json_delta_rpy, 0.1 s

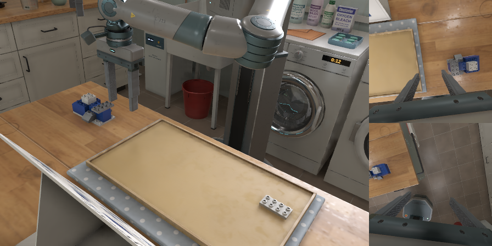R 655 -150 1113, 0 0 -100, 0 -100 0, 128. L 637 336 966, 1 0 -100, 44 -90 0, 73. Base. Camera 847 1099 1390, -40 -75 -53, -89 45 4

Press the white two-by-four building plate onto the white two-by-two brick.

{"right": {"position": {"x": 0.1, "y": 0.3, "z": 0.0}}, "left": {"position": {"x": -9.4, "y": 20.9, "z": -0.5}, "rotation": {"roll": 0.1, "pitch": 0.1, "yaw": -0.4}}}
